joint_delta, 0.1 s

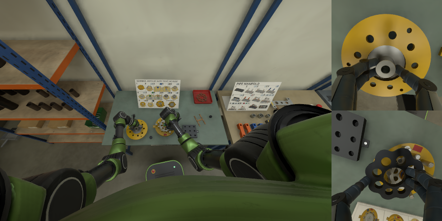R joints -20 3 83 -39 -91 -82, 472 -151 923, 0 1 -100, -23 97 1, 71, tips 0 -42 144, 12 46 146, -12 46 146. L joints 4 10 66 38 -88 71, 497 181 876, 0 0 -100, -17 -98 0, 30, tips 0 23 145, 12 -24 146, -12 -23 146. Torso joints 839. Base. Head -11 60. Camera 100 -12 1827, 49 -9 -87, -19 -98 0

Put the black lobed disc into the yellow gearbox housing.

R452562421513474555485t500538489i500466494m500466494 L501499502501499500485t500468485i500530487m500529488 B500500500
